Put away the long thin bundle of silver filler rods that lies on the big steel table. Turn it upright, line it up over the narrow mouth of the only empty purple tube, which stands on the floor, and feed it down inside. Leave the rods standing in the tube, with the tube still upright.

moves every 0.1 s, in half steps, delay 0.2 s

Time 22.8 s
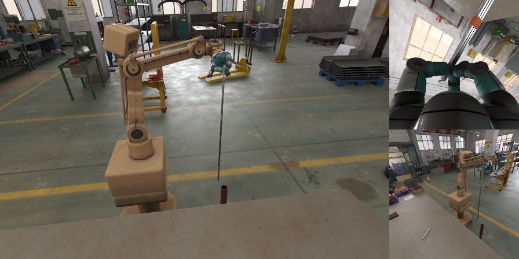C532 R537570488515529405599501516005t500479608i508505608m492504609e423565511

R533576555501502502500
R526566541
R519554530
R513542520502500499500
R509526514
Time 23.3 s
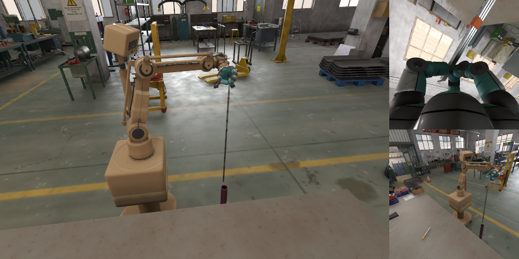C532 R545590502514529405599501515005t500479608i508505608m492504609e435568517

R504514507
R502506503
hold
hold
hold
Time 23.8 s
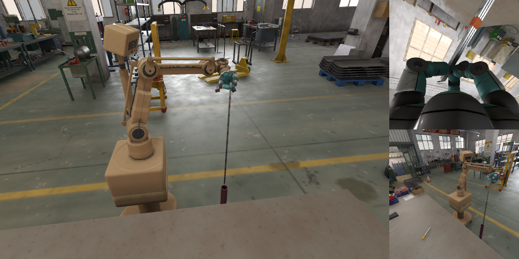C532 R547595504514529405599500515005t500479608i508505608m492504609e437569518

hold
hold
hold
R499496498
hold
R497498499
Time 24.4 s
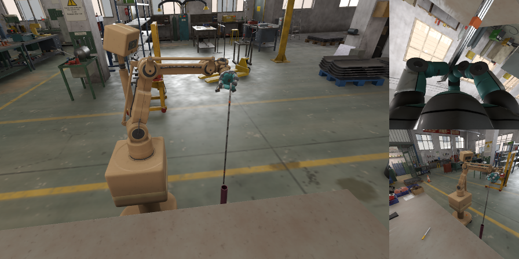C532 R547595504514529405599501515005t500479608i508505608m492504609e437569518

hold
hold
R499498498
R499500498
R500502496
